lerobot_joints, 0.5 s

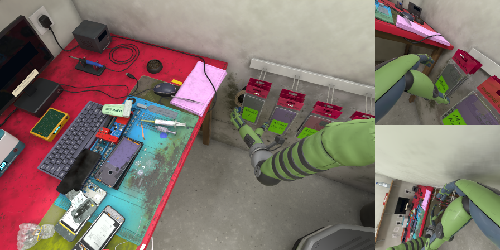R joints 13 11 -3 135 97 46 -47, 538 -151 992, 13 99 -7, 90 -14 -41, 118, tips 15 -28 141, 23 110 144, 6 110 144. L joints -15 65 -37 107 -26 -60 87, 741 187 689, 46 -72 -52, -85 -53 -3, 111, tips 22 -19 151, 25 -143 129, 6 -146 138. Torso joints 346. Camera 412 567 1456, 49 -14 -86, -38 -92 -6
{"right_j1.pos": 12.9, "right_j2.pos": 10.8, "right_j3.pos": -2.6, "right_j4.pos": 134.6, "right_j5.pos": 97.4, "right_j6.pos": 45.9, "right_j7.pos": -46.7, "right_grip.pos": 100, "right_thumb_x.pos": 15.1, "right_thumb_y.pos": -27.7, "right_thumb_z.pos": 140.8, "right_index_x.pos": 23.2, "right_index_y.pos": 110.2, "right_index_z.pos": 143.8, "right_middle_x.pos": 6.2, "right_middle_y.pos": 110.4, "right_middle_z.pos": 143.8, "left_j1.pos": -15.0, "left_j2.pos": 64.7, "left_j3.pos": -37.1, "left_j4.pos": 107.3, "left_j5.pos": -25.5, "left_j6.pos": -60.2, "left_j7.pos": 86.7, "left_grip.pos": 94, "left_thumb_x.pos": 21.7, "left_thumb_y.pos": -19.1, "left_thumb_z.pos": 150.6, "left_index_x.pos": 25.3, "left_index_y.pos": -143.5, "left_index_z.pos": 128.9, "left_middle_x.pos": 5.6, "left_middle_y.pos": -146.3, "left_middle_z.pos": 138.1, "t1.pos": 346.1}

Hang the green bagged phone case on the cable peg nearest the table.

{"right_j1.pos": 12.9, "right_j2.pos": 10.7, "right_j3.pos": -2.5, "right_j4.pos": 134.5, "right_j5.pos": 97.4, "right_j6.pos": 45.8, "right_j7.pos": -46.5, "right_grip.pos": 100, "right_thumb_x.pos": 15.1, "right_thumb_y.pos": -27.7, "right_thumb_z.pos": 140.8, "right_index_x.pos": 23.2, "right_index_y.pos": 110.1, "right_index_z.pos": 143.8, "right_middle_x.pos": 6.2, "right_middle_y.pos": 110.4, "right_middle_z.pos": 143.8, "left_j1.pos": -12.3, "left_j2.pos": 58.2, "left_j3.pos": -40.7, "left_j4.pos": 116.7, "left_j5.pos": -32.8, "left_j6.pos": -66.4, "left_j7.pos": 86.0, "left_grip.pos": 94, "left_thumb_x.pos": 21.9, "left_thumb_y.pos": -19.2, "left_thumb_z.pos": 150.7, "left_index_x.pos": 25.2, "left_index_y.pos": -143.5, "left_index_z.pos": 128.8, "left_middle_x.pos": 5.7, "left_middle_y.pos": -146.8, "left_middle_z.pos": 137.7, "t1.pos": 345.5}
